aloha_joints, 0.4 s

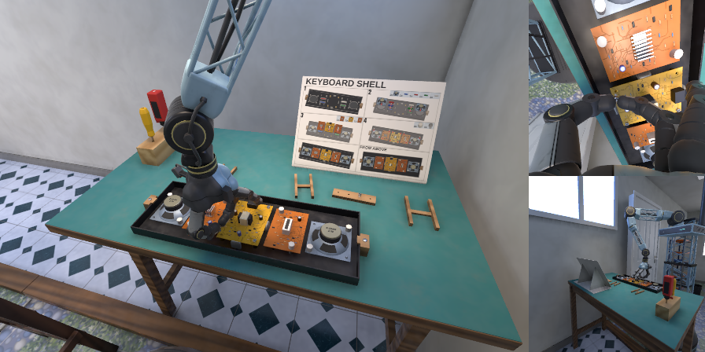R joints 34 80 14 128 23 -33 -44, 405 -92 52, 6 -1 -100, 99 -13 6, 1, tips 0 -14 158, 30 116 164, 0 11 160, -30 115 164. Torso joints 910. Base. Camera 87 -413 523, 69 41 -60, 48 -88 -4
[0.587, 1.394, 0.246, 2.226, 0.407, -0.569, -0.774, 0.01, 0.000, -0.014, 0.158, 0.030, 0.116, 0.164, 0.000, 0.011, 0.160, -0.030, 0.115, 0.164, 0.910, 0.000, 0.000, 0.000]

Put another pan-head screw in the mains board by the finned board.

[0.589, 1.411, 0.246, 2.211, 0.408, -0.569, -0.784, 0.00, 0.000, -0.013, 0.157, 0.030, 0.116, 0.164, 0.000, 0.008, 0.159, -0.030, 0.115, 0.164, 0.910, 0.000, 0.000, 0.000]
